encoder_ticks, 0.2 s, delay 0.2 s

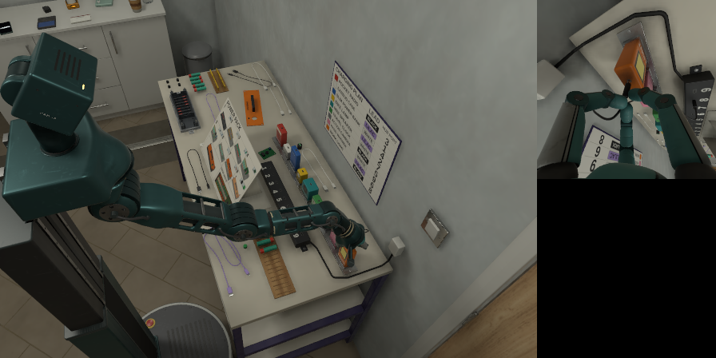R joints 6 47 40 -20 -46 -115, 728 -52 144, 32 25 -91, -60 80 1, 2, tips 0 -8 136, 11 6 152, -7 4 137. Torso joints 815. Base. Camera 226 -608 1298, 22 60 -77, 95 -33 1
2115,2583,2506,1815,1525,738,2,0,-8,136,11,6,152,-7,4,137,815,0,0,2048

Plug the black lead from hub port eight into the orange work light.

2114,2589,2497,1813,1529,741,0,0,1,130,10,5,153,5,-3,127,815,0,0,2048
